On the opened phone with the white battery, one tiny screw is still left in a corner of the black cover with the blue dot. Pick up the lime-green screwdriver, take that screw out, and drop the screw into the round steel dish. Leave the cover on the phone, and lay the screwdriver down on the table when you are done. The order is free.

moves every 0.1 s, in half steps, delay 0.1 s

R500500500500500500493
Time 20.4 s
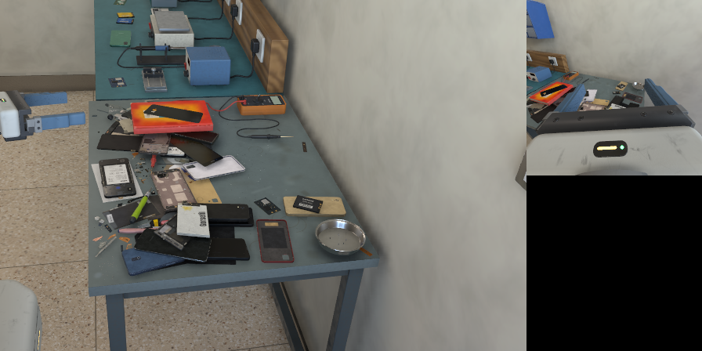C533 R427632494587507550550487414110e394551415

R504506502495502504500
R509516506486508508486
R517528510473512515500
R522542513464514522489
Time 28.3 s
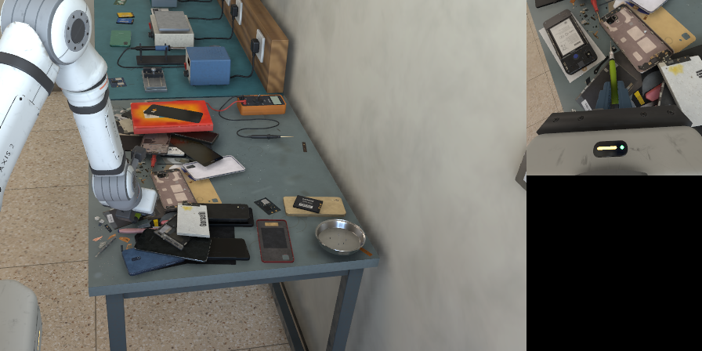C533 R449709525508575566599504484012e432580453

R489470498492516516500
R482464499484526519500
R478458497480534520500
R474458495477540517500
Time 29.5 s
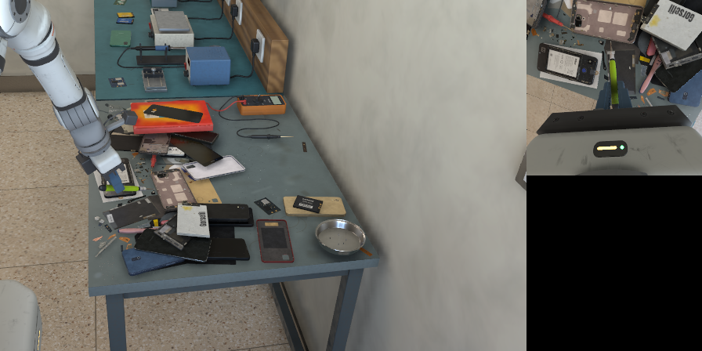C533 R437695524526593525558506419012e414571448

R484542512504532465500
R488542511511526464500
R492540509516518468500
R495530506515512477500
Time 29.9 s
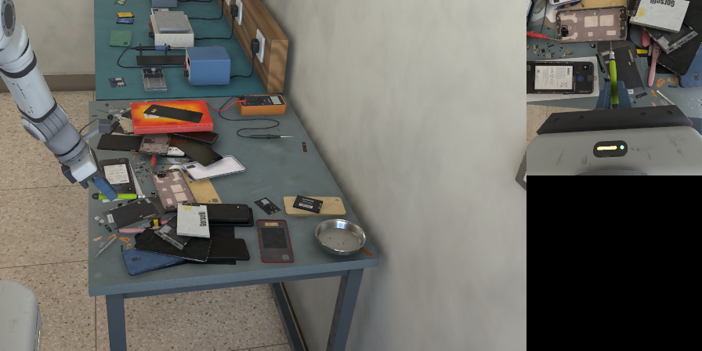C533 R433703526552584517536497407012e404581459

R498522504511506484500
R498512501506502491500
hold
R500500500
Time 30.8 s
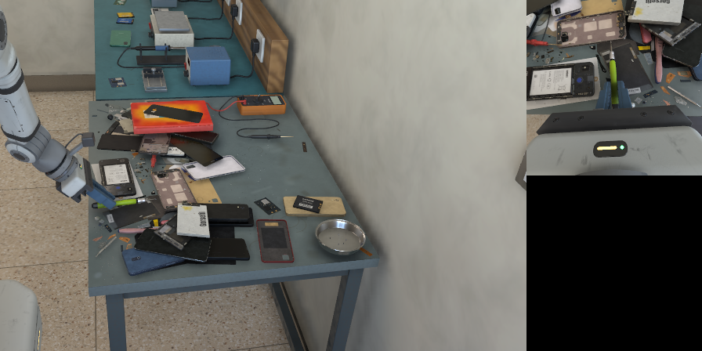C533 R432708527564575520530500405012e399588464

R488500501
R488500501
R493504500
R497506500
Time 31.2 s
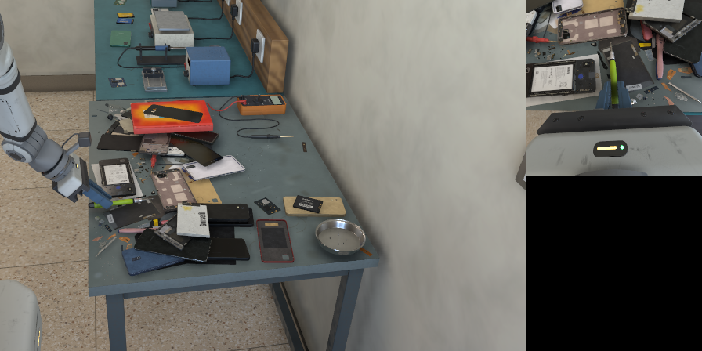C533 R430708527563575520530500405012e398588464

R500506500
R500506500
R500506500
R498506501
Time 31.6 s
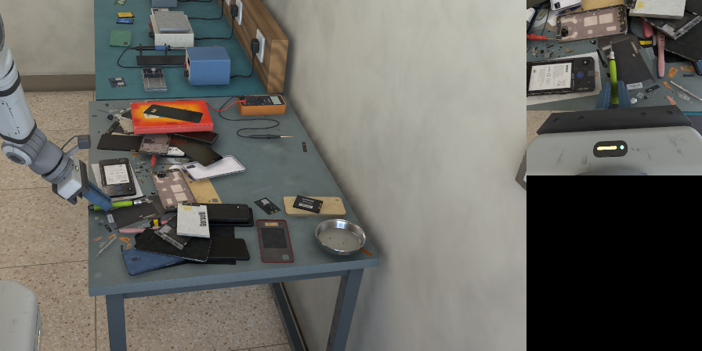C533 R430710527563575520530500405012e398589465

R500500500
hold
hold
hold
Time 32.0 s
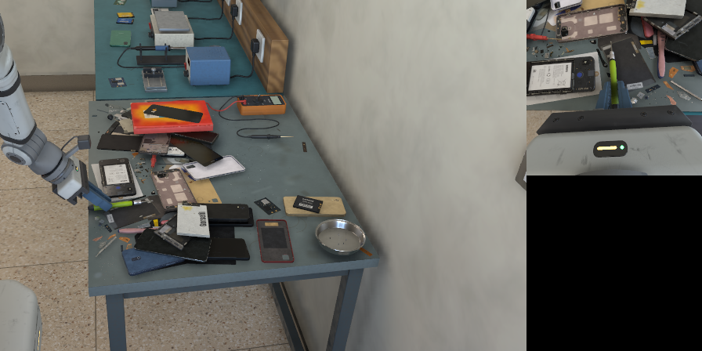C533 R430710527564575520530500405012e398589465

hold
hold
R500500500500500500509
hold
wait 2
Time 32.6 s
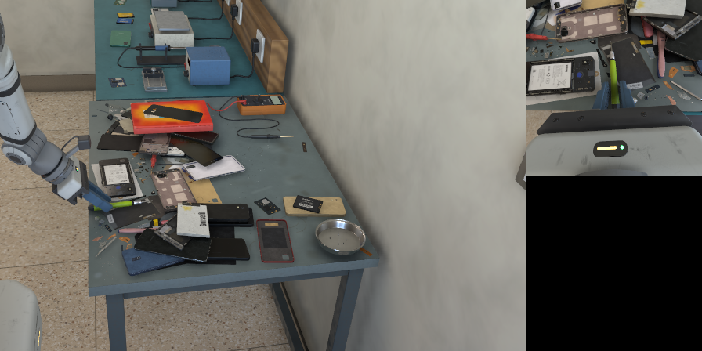C533 R430710527564575520530500405021e398589465

R500498500502500499500
R500496500505502486500
R501494502510502473500
R501494502511500467500
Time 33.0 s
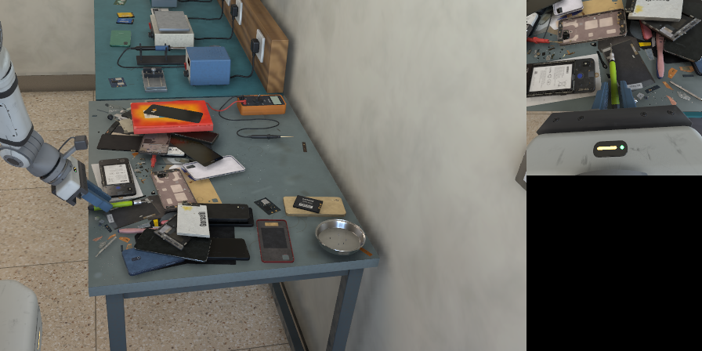C533 R430709527568570521530500404021e397590465

R503494500511500464500
R503496500511500464500
R501496502511500464500
R503496500511500464500
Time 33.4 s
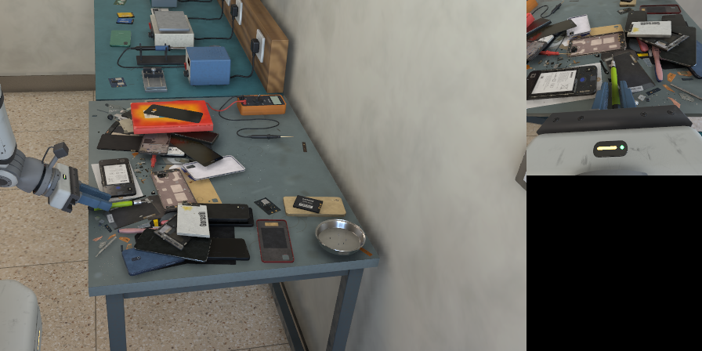C533 R431708528584548526529500404021e390598469

R501498502511500464500
R501500502511498464500
R502500499511498464500
R500498500509500466500
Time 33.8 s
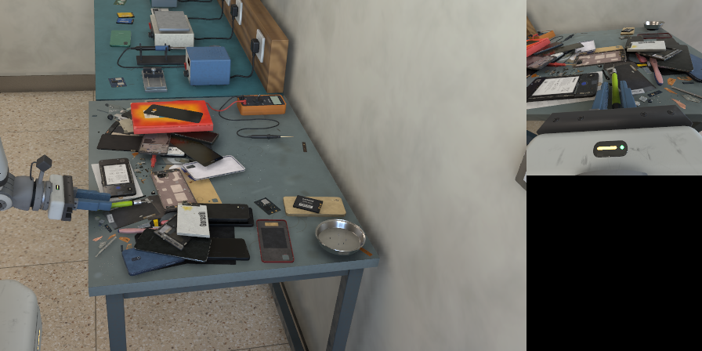C533 R431708528593523529530500404021e385609473

R500498500509500468500
R501500502507500480500
hold
hold
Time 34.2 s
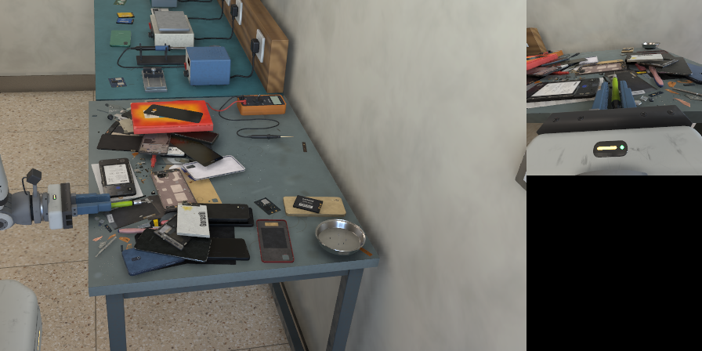C533 R431708528596504529529501404021e383620476

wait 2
R500502500
R500504500
R500506500
hold
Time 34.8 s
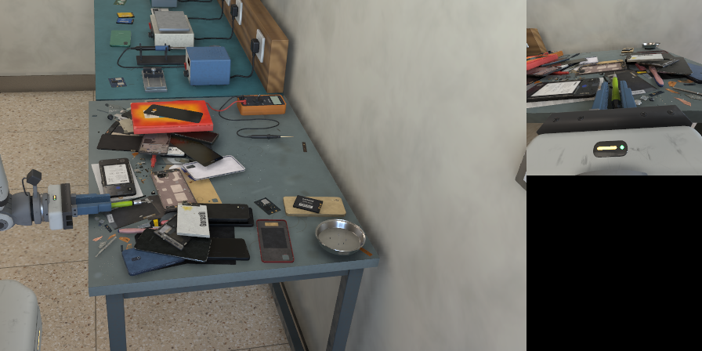C533 R431709528596504529529501404021e383621476

R500504500
R500504500
R500506500
R500500500
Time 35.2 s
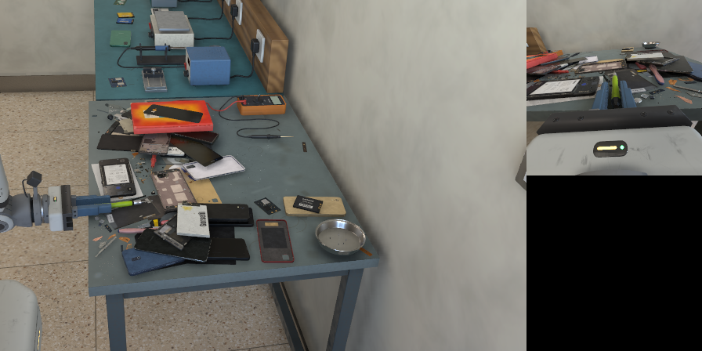C533 R431710528596504529529501404021e383622477

hold
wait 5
R500498500500500500479
hold
hold
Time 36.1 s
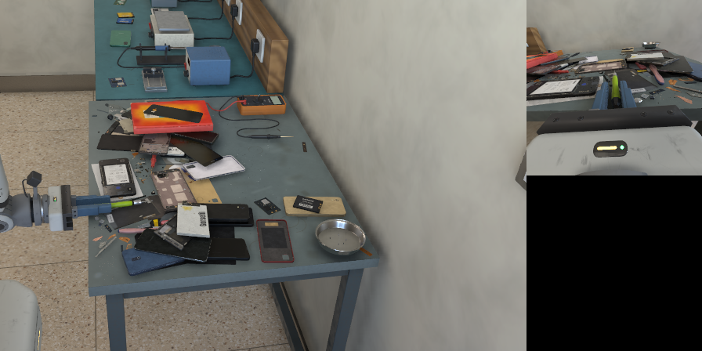C533 R431709528596504529529500404021e383622477

hold
hold
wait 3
R500490500
R500482500501500502500
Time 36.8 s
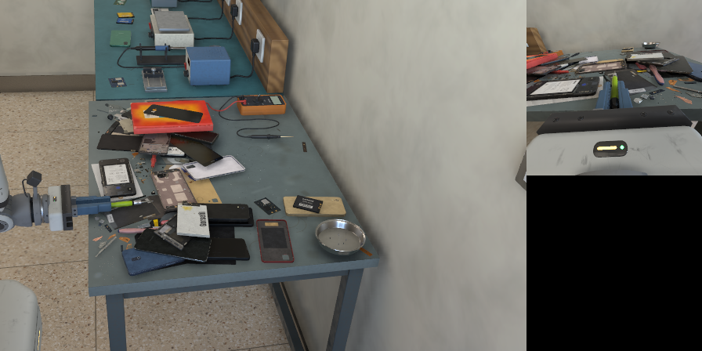C533 R431709528596504529529501404013e383622477

R500480503509504506500
R498480507520510513500
R496476511533518521500
R493470515542524526500
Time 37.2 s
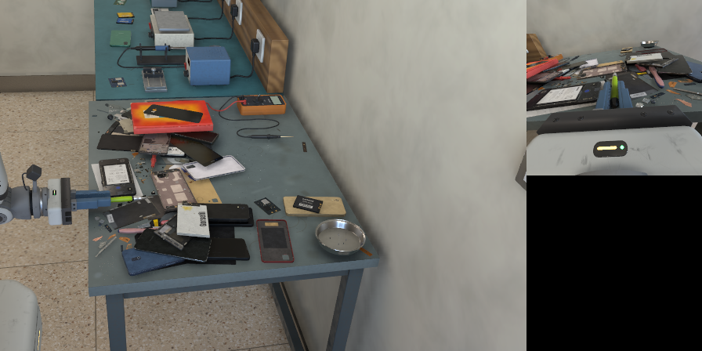C533 R431706529596506526526509404013e383618476

R492466516547526530500
R490466517549528533500
R489464516552530534500
R489464516551532532500
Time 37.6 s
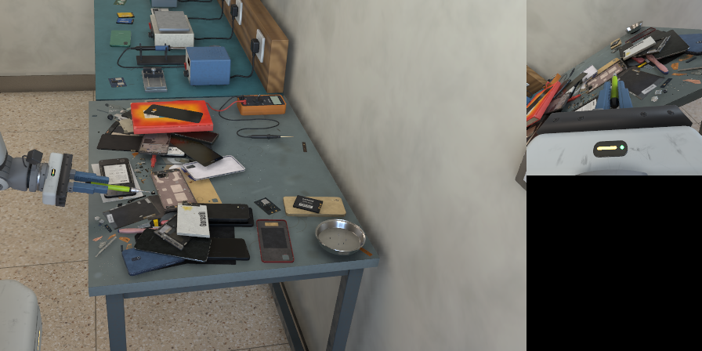C533 R429699532597521513502544410013e384611473

R490464513549534533500
R490464513549534533500
R490466513549536533500
R490468510547538533500
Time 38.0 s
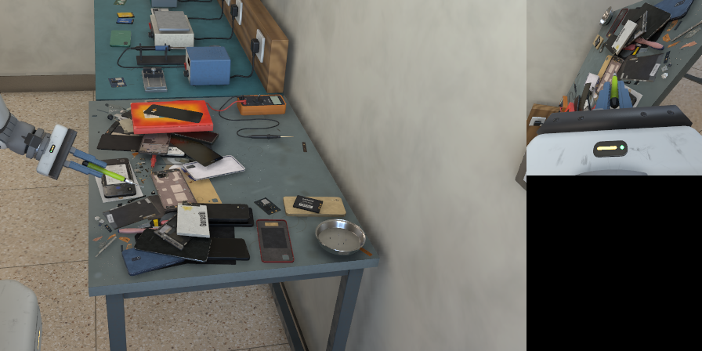C533 R427691535591542501468570436013e387601470

R490470507545540531500
R490472507545540531500
R492474506543542531500
R494476505541544532500
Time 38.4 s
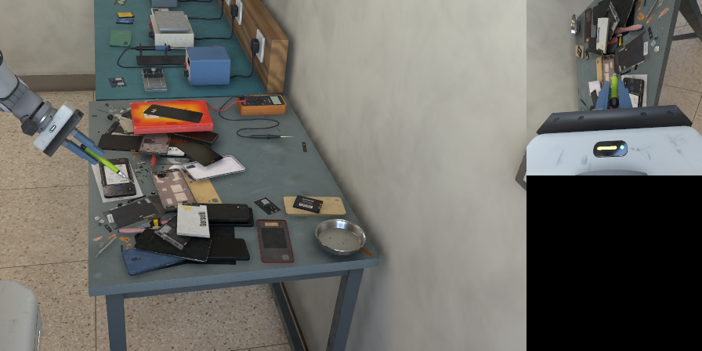C533 R424685537577564495437574476013e392593466

R494480505540548530500
R495482504537550530500
R497486502534550529500
R500490500533552531500
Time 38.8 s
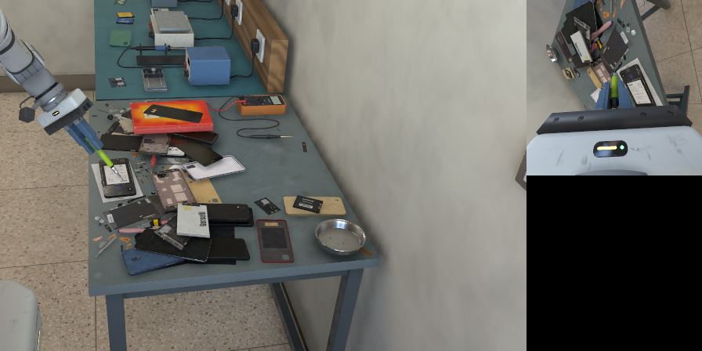C533 R423680538558581493422558522013e397586463

R500494500530554530500
R502496499526556528500
R504500499523558528500
R506504498522558526500
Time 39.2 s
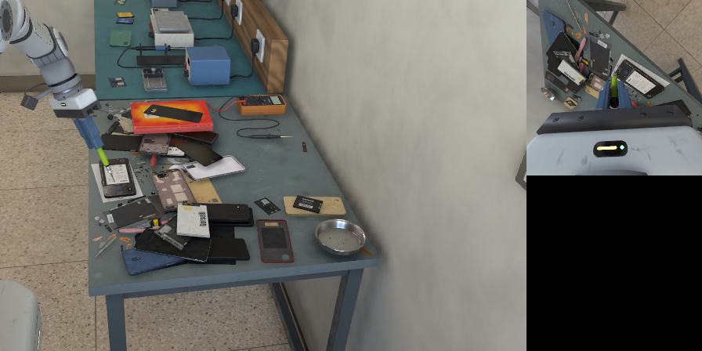C533 R423678538536593494429531563013e404582460

R509506496519558526500
R512508496517560527500
R512512496513556525500
R512512496508548521500
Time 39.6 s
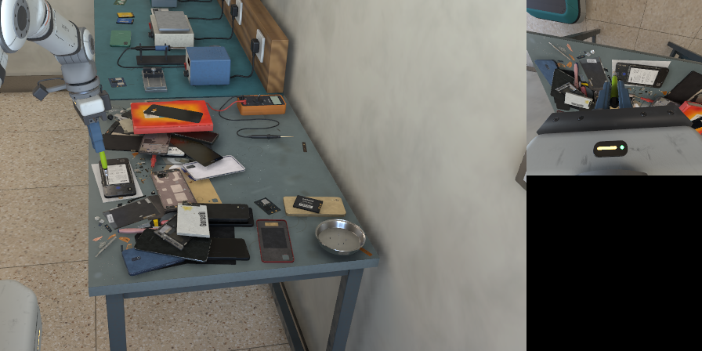C533 R425679538514599497460508591013e411580457

R510508497505536514500
R508506497504524509500
R503504498502512506500
hold
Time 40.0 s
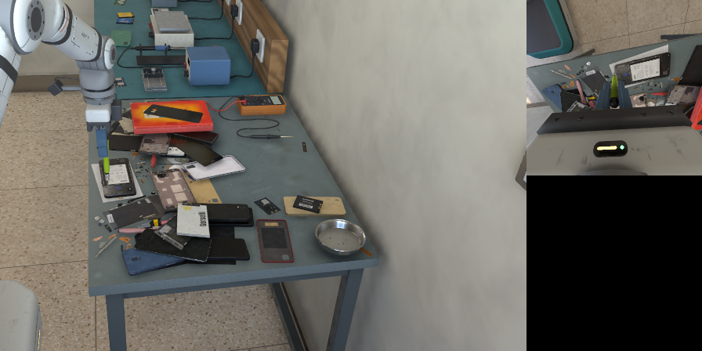C533 R427682537501600500487500599013e416579457

hold
hold
R500502500500544497500
R500504500500588497500
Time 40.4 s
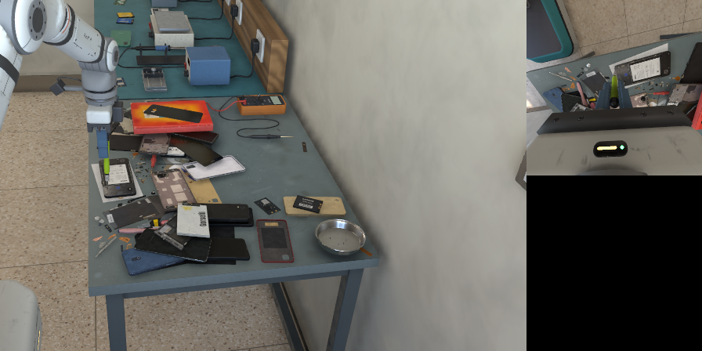C533 R428682537500600500489500599013e416579457

R500504500500606497500
R500502500502606499500
R500502500502606499500
R500502500499606498500
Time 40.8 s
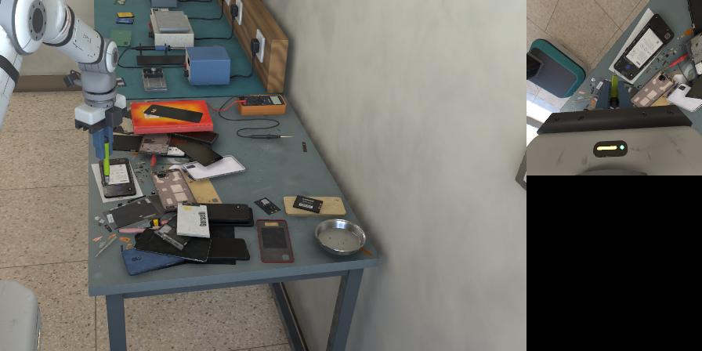C533 R428683537500600500557500582013e416579457

R500504500499608498500
R500504500500600497500
R499502498502562499500
R500500500500522500500
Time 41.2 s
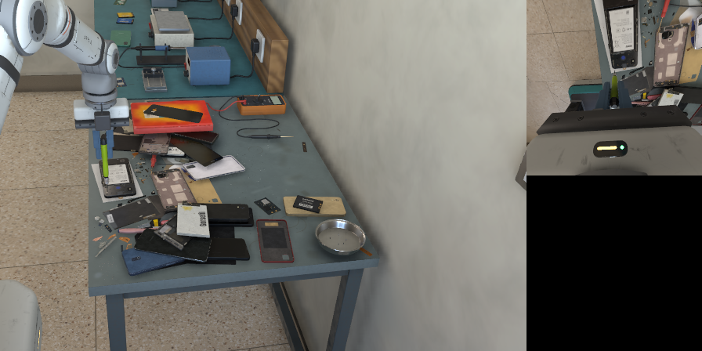C533 R428684537500600500598500519013e416580457

R500500500500504500500
hold
hold
hold
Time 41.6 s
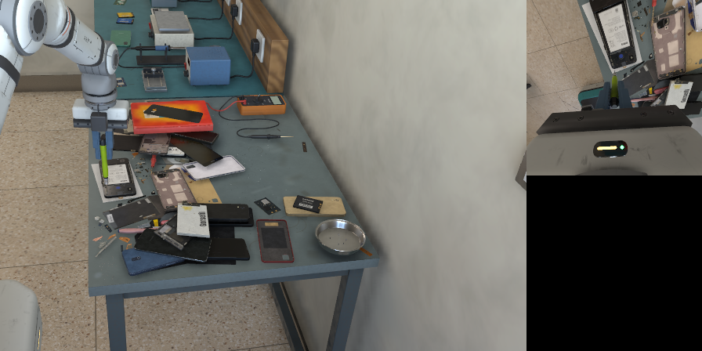C533 R427684537500600500600500509013e416580457

R499502506
R497502510
R497504510
R498504507
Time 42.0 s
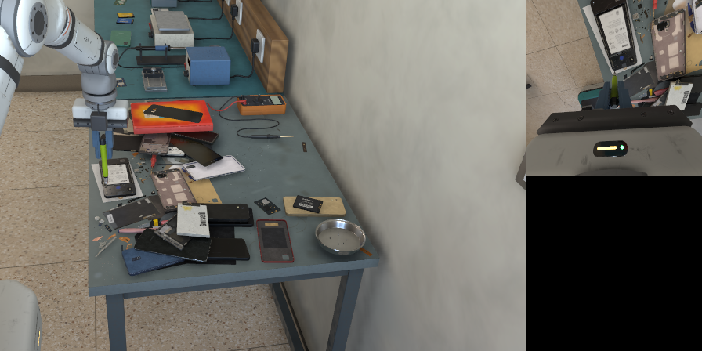C533 R427684538500600500600500509013e416581458

R498504504
R498504501
R500504500
R500504500
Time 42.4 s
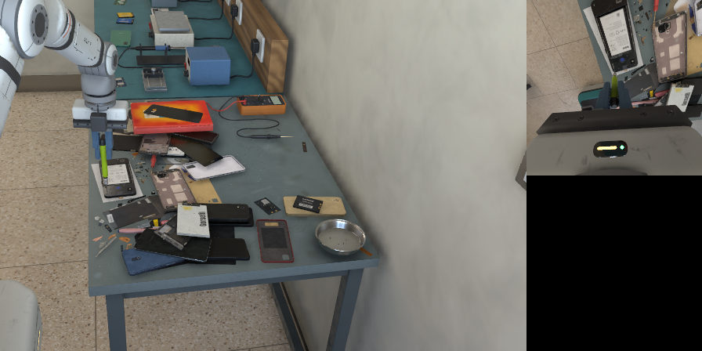C533 R427685539500600500600500509013e416582459

R500504500
R500504500
R500504500
R500500500
hold
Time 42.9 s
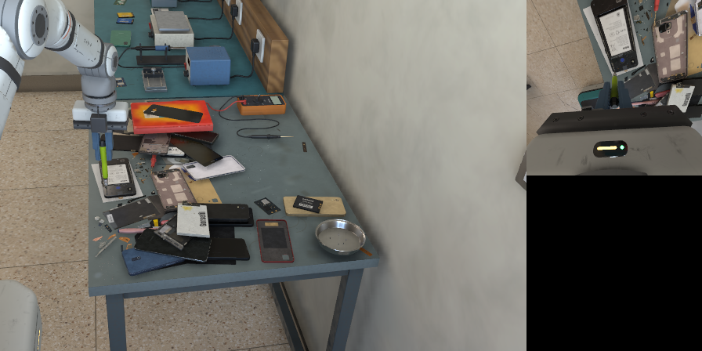C533 R427686539500600500600500509013e416582459

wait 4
R500498500
R500498497
hold
hold
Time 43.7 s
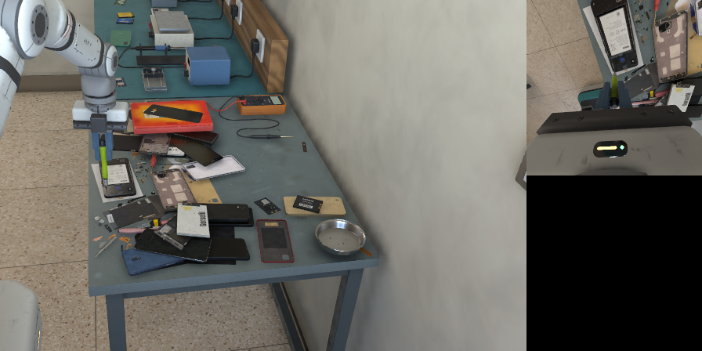C533 R427686539500600500600500509013e416582459

R500502500
R500504500500492500500
R500504500500450500500
R500504500500406503500
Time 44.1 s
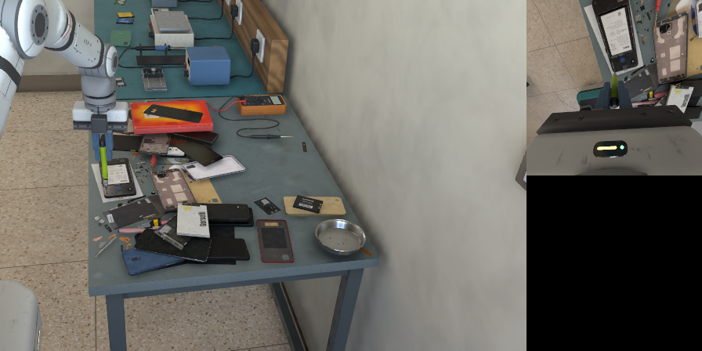C533 R427686539500600500599500516013e416582459

R499504498500384503500
R500504497500380503500
R500504497501378502500
R502504499500378503500
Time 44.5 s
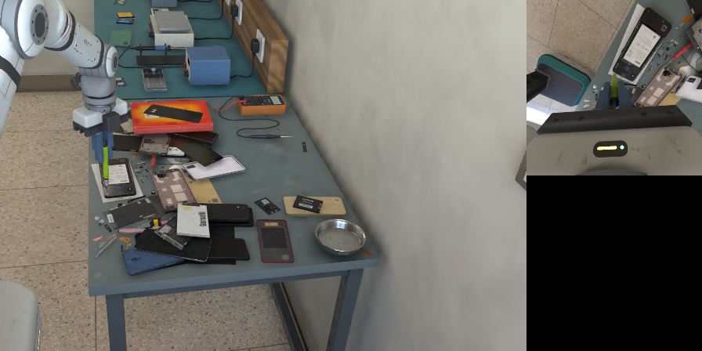C533 R427686538500600500554500584013e416582459

R502504499498378501500
R502504499498378501500
R502504499501378502500
R502504499500378503500
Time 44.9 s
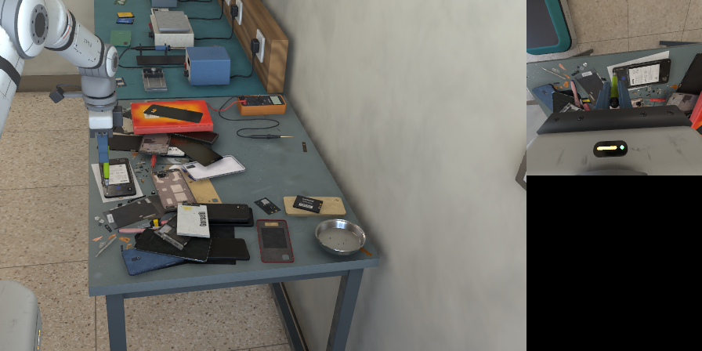C533 R427686538500600500468500595013e416582459

R501504502500378503500
R501504502501378502500
R500504500501378502500
R500504500501378502500
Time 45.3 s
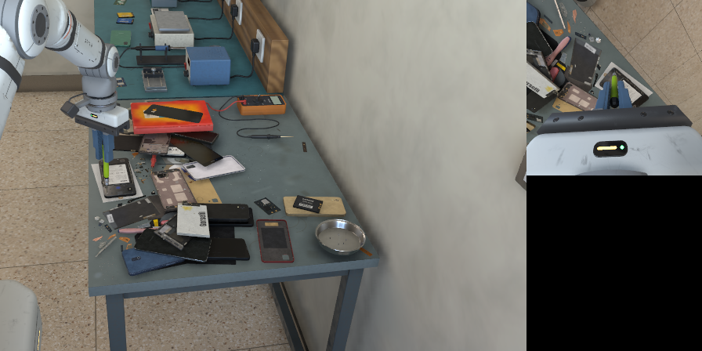C533 R427686538500600500406500534013e416582459

R501504502500378503500
R501504502500378503500
R501504502501380502500
R500504500501380502500
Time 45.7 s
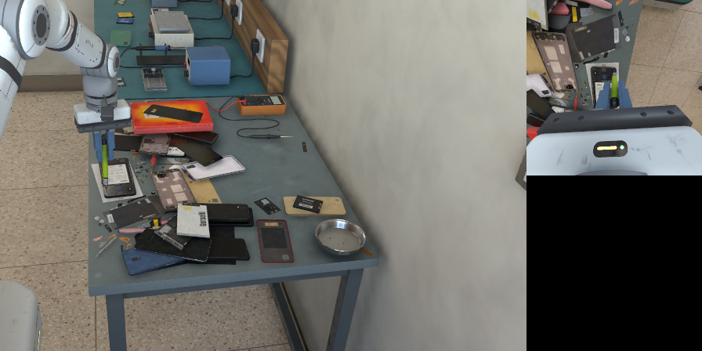C533 R427686538500600500415500447013e417582459

R500504503501378502500
R500504503501378502500
R498504501501378502500
R498504501501378502500
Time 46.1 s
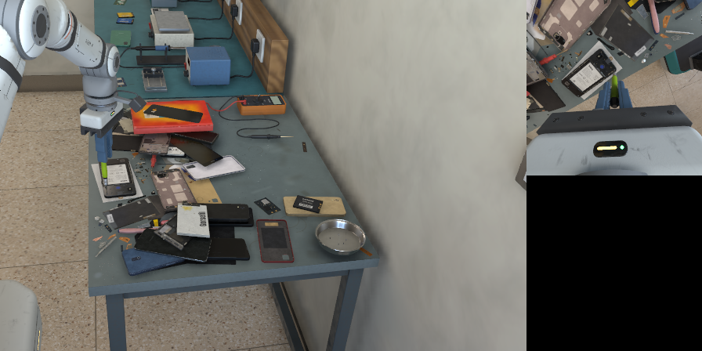C533 R427686539500600500488500401013e417582459

R498504501501378502500
R498504501500378503500
R498504501500378503500
R498504501501386502500
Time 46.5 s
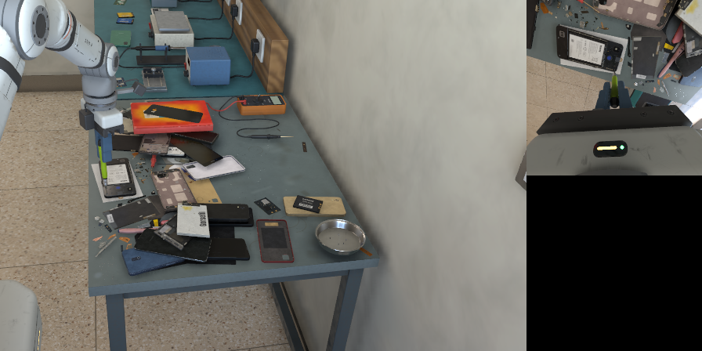C533 R427686539500600499570500429013e416582459

R500504500501428502500
R500504500501472502500
hold
hold
